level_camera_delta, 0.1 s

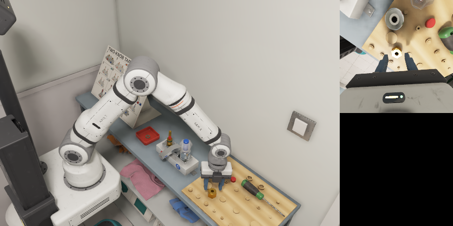R 190 958 756, -1 100 0, 100 1 0, 46. Base. Camera 1873, 1 62 79, 100 -2 0

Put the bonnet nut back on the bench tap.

R501505501 B500500500
